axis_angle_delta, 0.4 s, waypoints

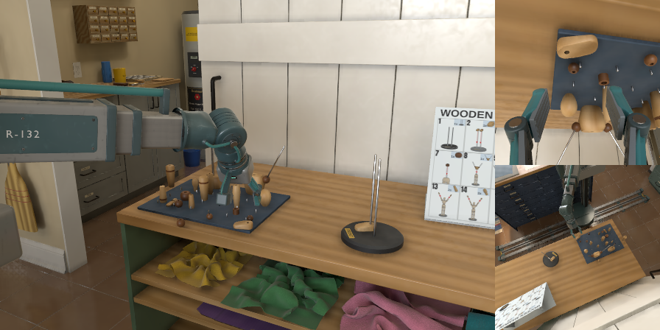R 624 -264 86, 52 12 -84, -23 97 0, 57. Base. Camera -228 -732 474, 84 45 -30, 47 -88 -2

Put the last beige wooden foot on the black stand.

position: 0.0 0.1 -5.9; rotation: 0.08 -0.20 0.98 3.2; gripper: 5.6
